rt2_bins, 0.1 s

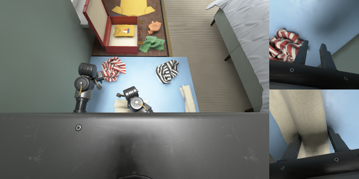R 348 21 815, 1 0 -100, 100 -1 1, 64. L 473 257 923, 17 6 -98, -33 94 0, 28. Base. Head 0 66. Camera 110 0 1618, 41 0 -91, 0 -100 0

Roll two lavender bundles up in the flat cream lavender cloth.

0 128 128 128 128 128 128 114 128 128 128 128 128 128 189 128 128 128 128 128
